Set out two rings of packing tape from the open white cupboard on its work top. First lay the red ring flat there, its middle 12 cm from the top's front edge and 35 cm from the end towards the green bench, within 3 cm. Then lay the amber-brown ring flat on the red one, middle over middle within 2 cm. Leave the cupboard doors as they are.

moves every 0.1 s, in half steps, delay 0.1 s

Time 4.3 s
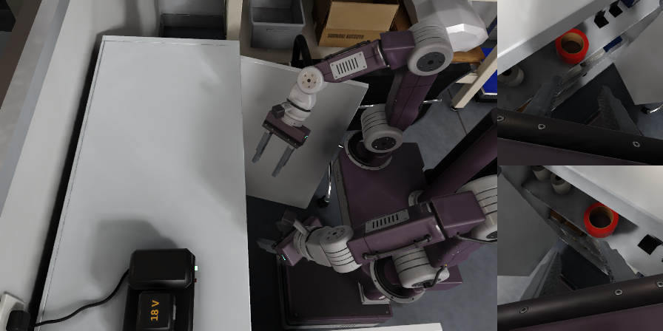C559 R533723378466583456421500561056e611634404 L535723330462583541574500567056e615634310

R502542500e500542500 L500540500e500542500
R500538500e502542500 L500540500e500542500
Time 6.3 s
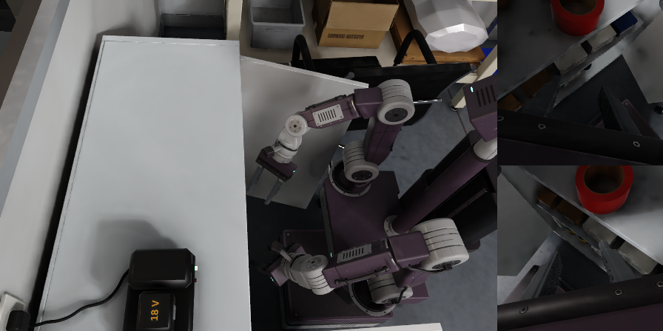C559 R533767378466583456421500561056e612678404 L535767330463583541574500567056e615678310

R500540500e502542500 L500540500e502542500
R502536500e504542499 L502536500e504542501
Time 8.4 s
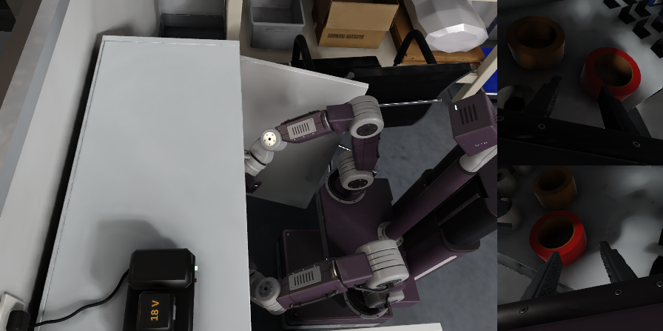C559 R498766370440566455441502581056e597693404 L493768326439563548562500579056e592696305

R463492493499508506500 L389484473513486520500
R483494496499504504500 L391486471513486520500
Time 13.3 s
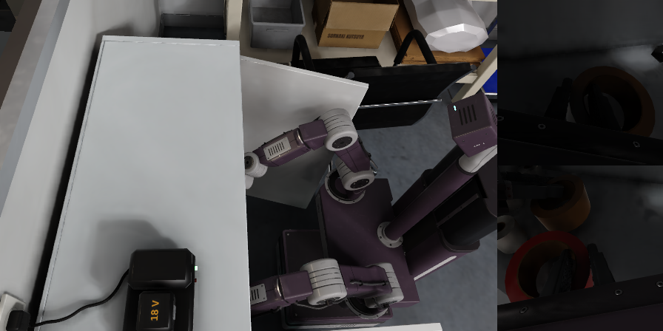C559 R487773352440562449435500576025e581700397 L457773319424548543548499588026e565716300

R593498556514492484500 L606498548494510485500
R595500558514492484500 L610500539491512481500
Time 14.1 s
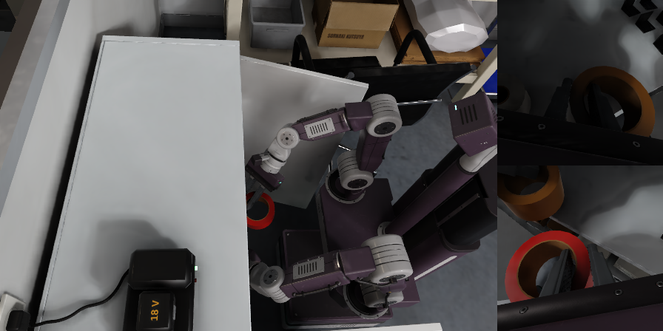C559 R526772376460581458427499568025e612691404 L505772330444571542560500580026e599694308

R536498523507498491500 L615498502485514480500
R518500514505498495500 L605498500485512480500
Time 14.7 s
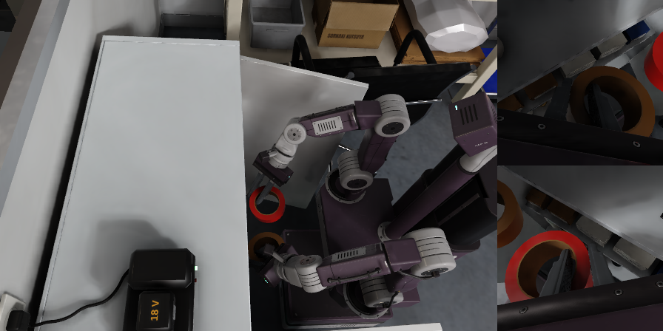C559 R531772379463584460426499567025e615691404 L531772330458583538568500574026e617691311

L508498499
hold
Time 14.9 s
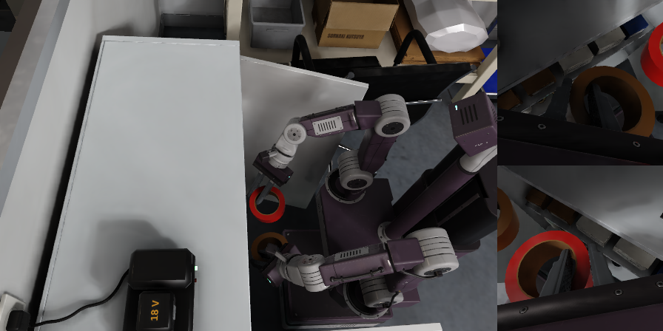C559 R531772379463584460426499567025e615691404 L533772330460584537568500573026e618691311

hold
R502496500 L500496500
R502488500e502492500 L500490500e500492500
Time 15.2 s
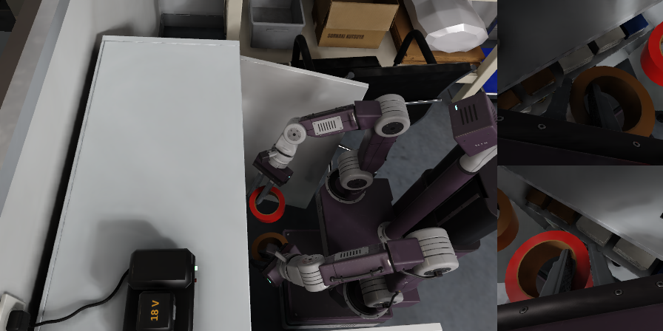C559 R531772379463584460426499567025e615691404 L533772330460584537568500573026e618691311

R500478500e500480500 L500478500e500480500
R500468500e498468500 L500468500e500468500
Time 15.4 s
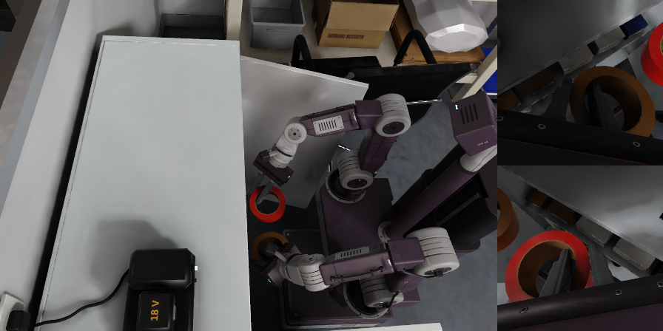C559 R531770379463584460426499567025e615691404 L533771330460584537568500573026e619691311

R500460500e500460500 L502460500e500460500
R502452500e502456500 L502452500e502456500
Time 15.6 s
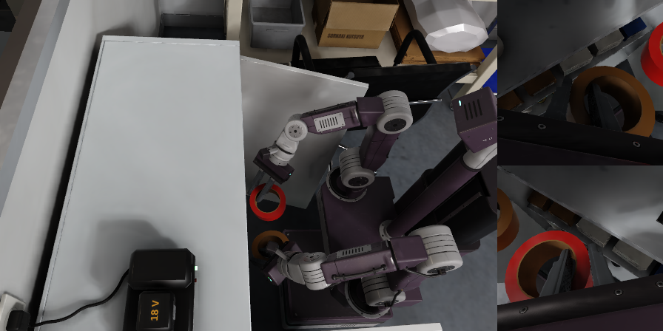C559 R531767379463584460426499567025e615687404 L532767330460584537568500573026e619687311

R502444500e504456499 L500442500e504456499
R502448500e502458500 L500446500e502458500
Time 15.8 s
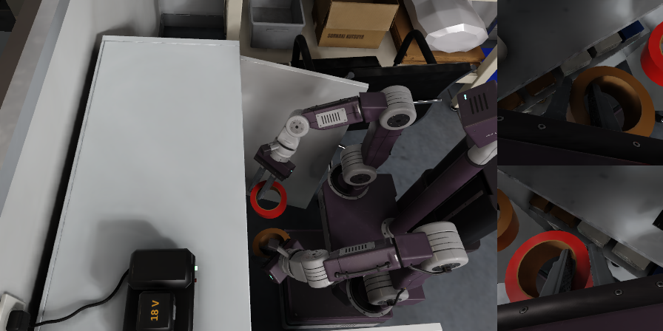C559 R531761378463584460426499567025e615683404 L533762330460584537568500573026e619683311

R500454500e500458500 L500454500e500458500
R500458500e500458500 L502458500e500458500
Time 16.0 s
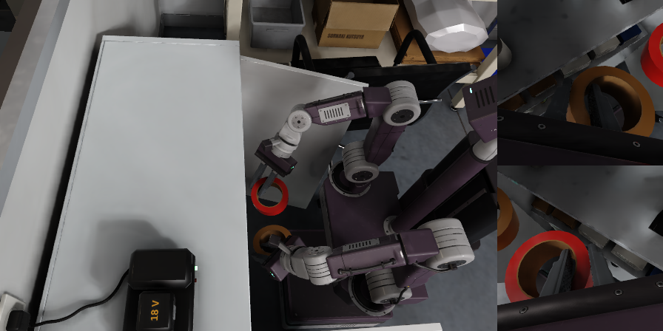C559 R531756378463584460426499567025e615678404 L533756330460584537568500573026e619678311

R500456500e500458500 L502456500e500458500
R502456500e500458500 L502458500e500458500
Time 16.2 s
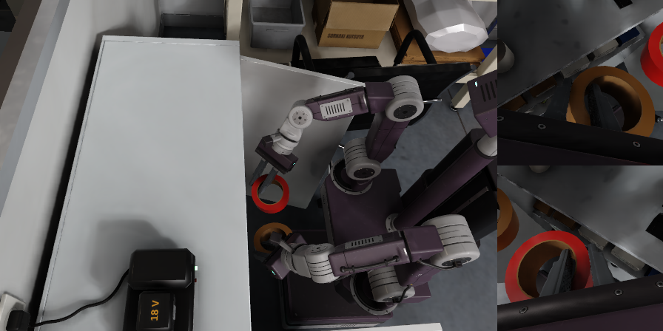C559 R531752378463584460426499567025e615674404 L533752330460584537568500573026e619674311

R502456500e500458500 L500458500e498458500
R500458500e500458500 L500458500e498458500
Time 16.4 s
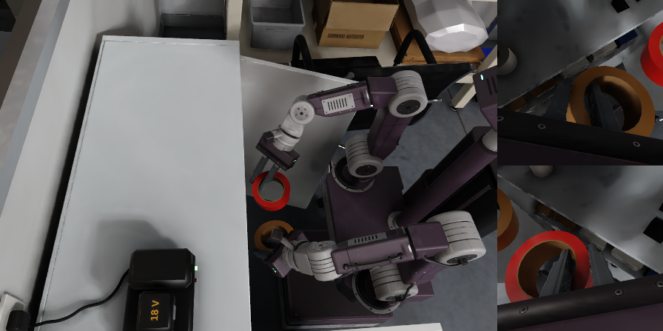C559 R531747378463584460426499567025e615670404 L533747330460584537568500573026e619670311

R500456500e500458500 L500456500e500458500
R500456500e500458500 L502456500e500458500
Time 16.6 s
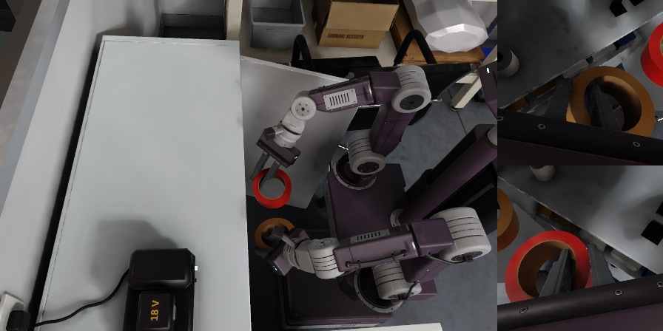C559 R531743378463584460426499567025e615665404 L532743330460584537568500573026e619665311

R502456502e500458500 L502456500e500458500
R502458502e500458500 L502458500e500458500
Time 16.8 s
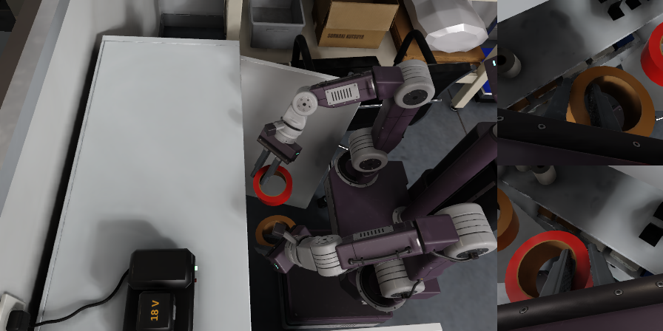C559 R531738378463584460426499567025e615661404 L533738330460584537568500573026e619661311

R500458500e500458500 L500458500e500458500
R500456500e500458500 L500456500e500458500
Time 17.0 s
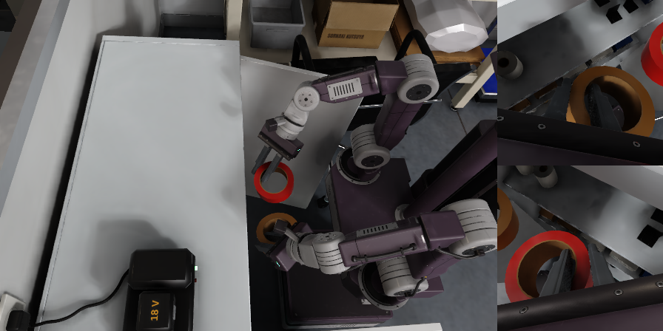C559 R531734379463584460426499567025e615656404 L533734330460584537568500573026e619656311

R500456500e500458500 L500456500e500458500
R502458500e500458500 L502458500e500458500
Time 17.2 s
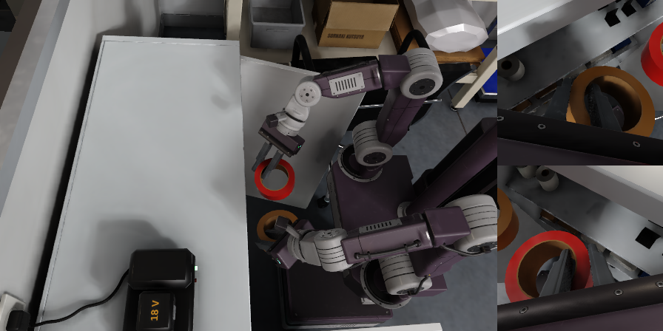C559 R531730379463584460426499567025e615652404 L532730330460584537568500573026e619652311

R502456500e500458500 L502456500e500458500
R502458500e500458500 L500458500e500458500
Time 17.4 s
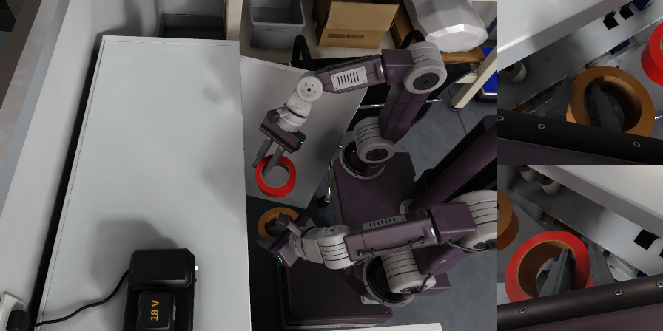C559 R531725379463584460426499567025e615648404 L533726330460584537568500573026e619648311

R500458500e498458500 L500458500e498458500
R500460500e498458500 L502460500e498458500
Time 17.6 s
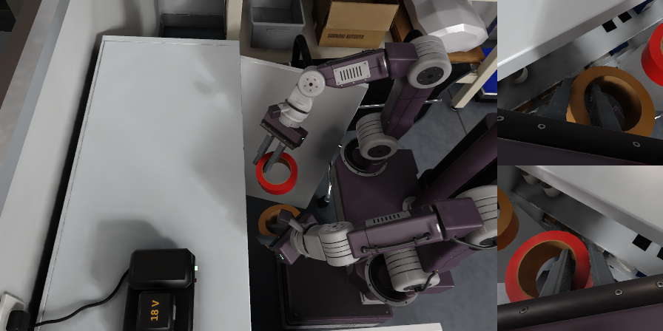C559 R531721379463584460426499567025e615643404 L532721330460584537568500573026e619643311

R500464500e496458501 L502464500e498458500
R502474500e496464501 L500474500e496464499
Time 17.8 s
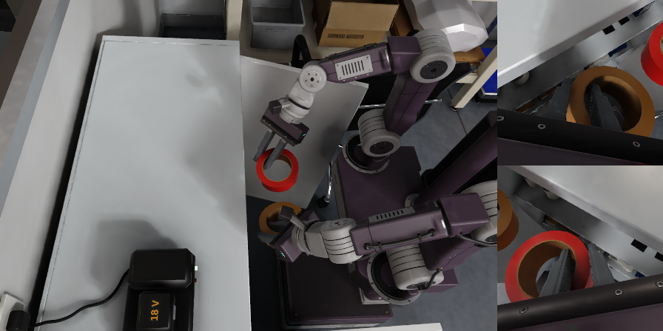C559 R530717379463584460426499567025e615639404 L533717330460584537568500573026e619639311

R502484500e498478500 L500484502e496478501
hold
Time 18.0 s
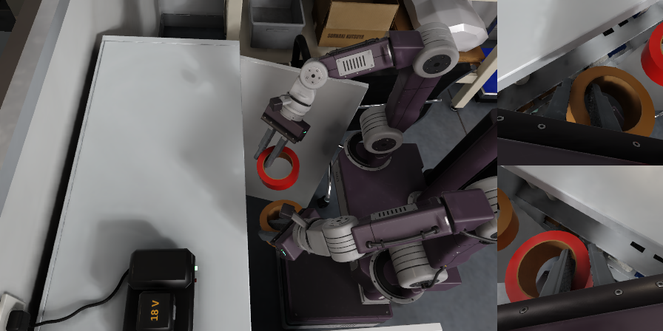C559 R531715378463584460426499567025e615635404 L532715330460584537568500573026e618635311

L502496500
hold
hold
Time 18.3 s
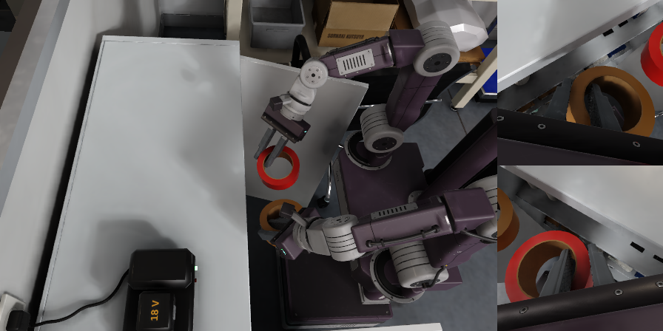C559 R531715378463584460426499567025e615634404 L533715330460584537568500573026e618634311

hold
R497482506498502500500
R494462513494504503500
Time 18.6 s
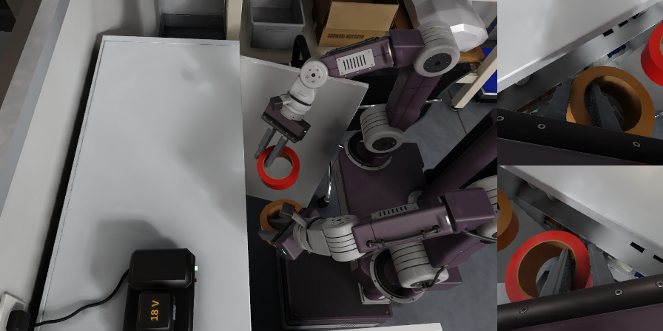C559 R531714378463584460426499567025e615634404 L533715330460584537568500573026e619634311

R487438522493506505500
R480422529491508505500
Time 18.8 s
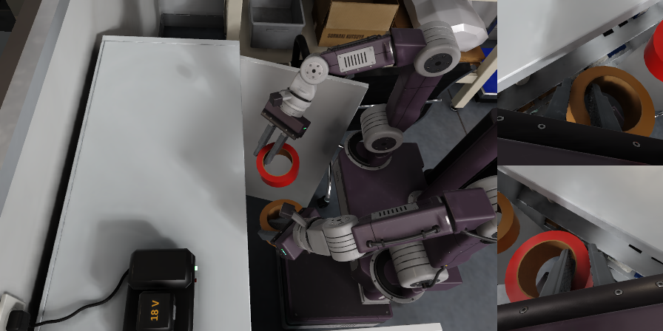C559 R530711380462583459427500568025e616634404 L532715330460584537568500573026e619634311

R461416538489510508500
R441420542489512510500
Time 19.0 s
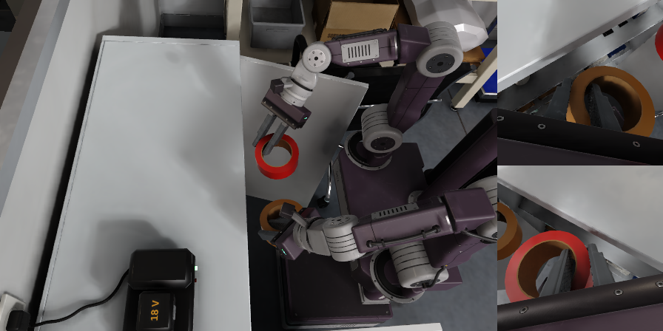C559 R528703383459581458429501570025e617634404 L533715330460584537568500573026e618634311

R419440542489514512500
R403462540491516511500
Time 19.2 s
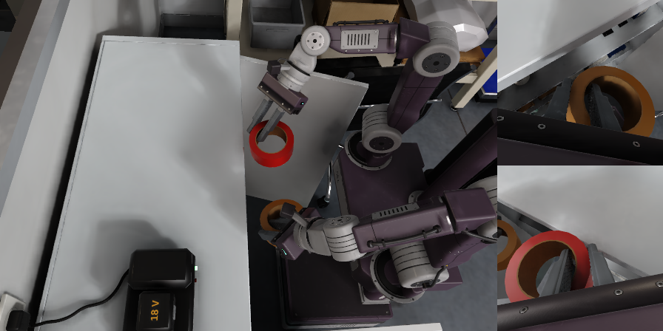C559 R522695387455578456432501573025e614634404 L533714330460584537568500573026e619634311

R394478539491516511500
R392488535492518513500
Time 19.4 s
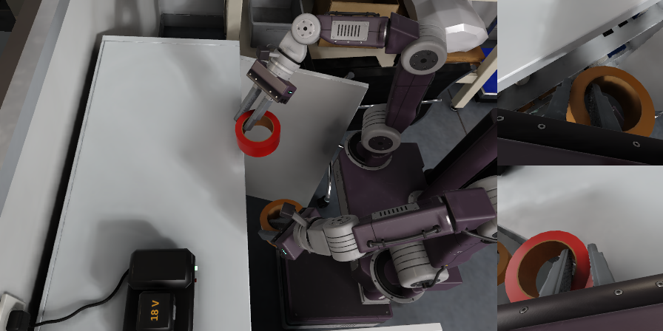C559 R512690392450575457435501576025e608634406 L533714330460584537568500573026e619634311

R392496533494518513500
R394500533494516513500
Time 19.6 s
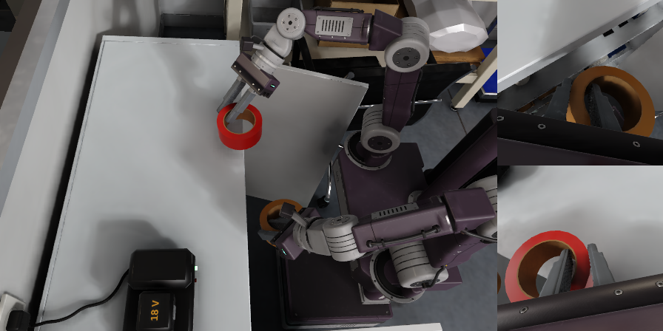C559 R501689395445572457440501580025e600635408 L532715330460584537568500573026e619634311

R407504527494514513500
R426510520493512511500
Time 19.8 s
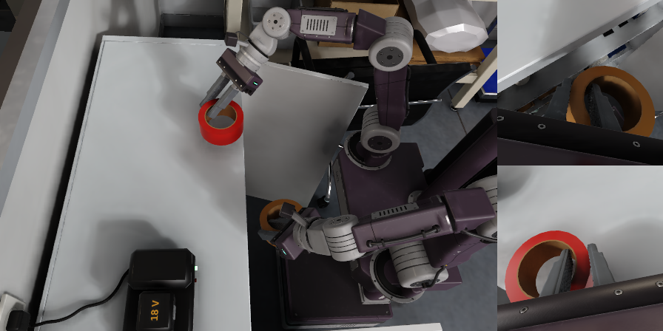C559 R490689399440569459444501583025e592638410 L532715330460584537568500573026e619634311

R453520513497508506500
R475528506499506504500
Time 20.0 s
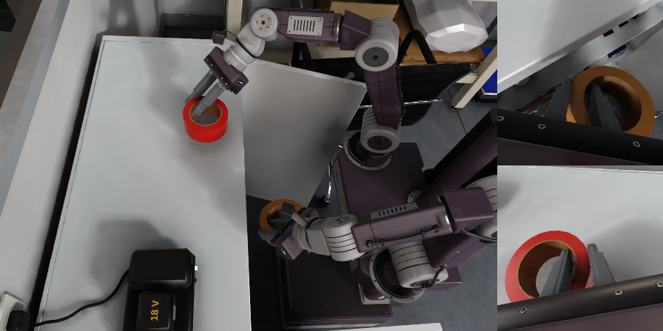C559 R482691401436566460448501585025e587640412 L532715330460584537568500573026e619634311

R492532501
R500530500
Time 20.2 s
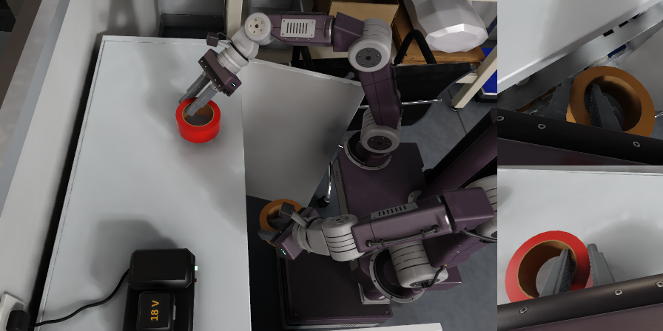C559 R478694402434565461449501586025e584641412 L532715330460584537568500573026e619634311

R502518500
hold
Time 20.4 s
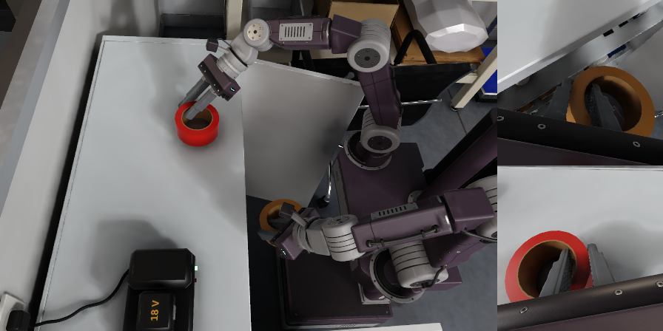C559 R478697402434564461450500587025e584641412 L532715330460584537568500573026e619634311

hold
R504500499500500500531
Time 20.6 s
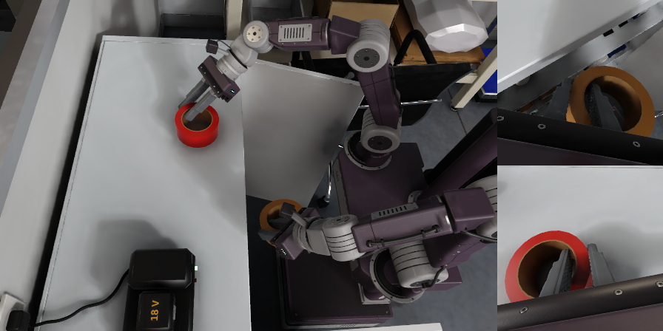C559 R478698402434564461450500586025e583641413 L532715330460584537568500573026e619634311

hold
hold
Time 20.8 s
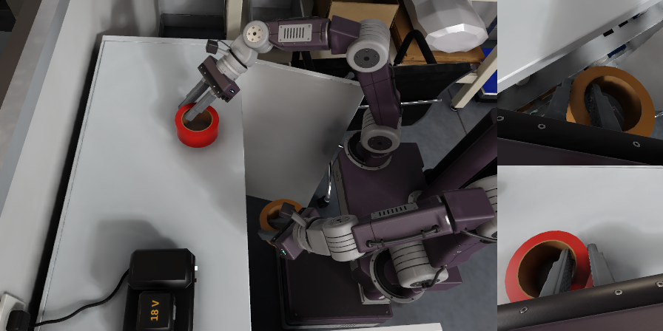C559 R478698402434565462450500586027e583641412 L532715330460584537568500573026e619634311

hold
R502494500 L500496502
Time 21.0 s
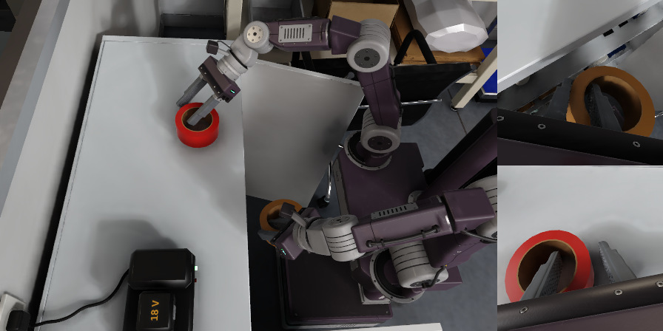C559 R478698402434565462450500586056e583641412 L532715330460584537568500573026e619634311

R506480503 L499486510500502500500
R513462506 L497472521502502502500
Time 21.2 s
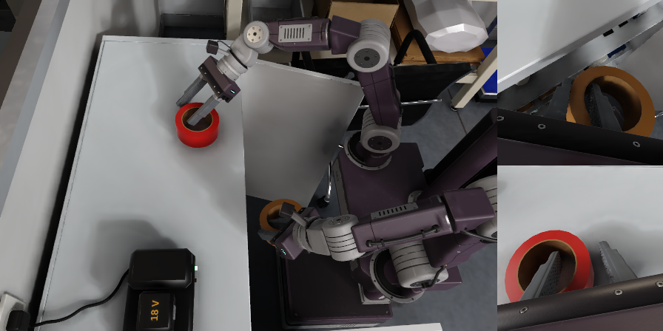C559 R478698402434564461450500587056e584641412 L532714330460584537568500573026e618634311

R522444515 L491452538505504505500
R532434526500498498500 L485436555507504507500
